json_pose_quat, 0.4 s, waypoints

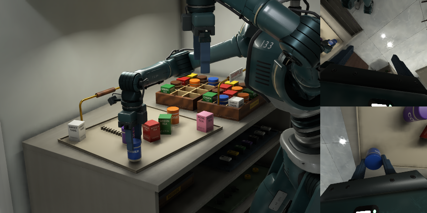R 504 -93 72, 0 1 -100, -49 -87 -1, 44. L 334 269 437, 0 0 -100, 0 100 0, 110. Base. Camera 505 1489 776, -5 -94 -35, -100 7 -3
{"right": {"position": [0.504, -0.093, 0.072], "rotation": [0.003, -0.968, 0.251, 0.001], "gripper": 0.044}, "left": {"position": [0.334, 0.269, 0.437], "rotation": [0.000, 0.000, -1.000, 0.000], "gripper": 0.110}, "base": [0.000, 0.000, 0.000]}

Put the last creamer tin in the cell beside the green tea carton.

{"right": {"position": [0.503, -0.095, 0.127], "rotation": [0.001, -0.968, 0.251, 0.003], "gripper": 0.034}, "left": {"position": [0.335, 0.269, 0.436]}, "base": [-0.001, 0.000, 0.000]}
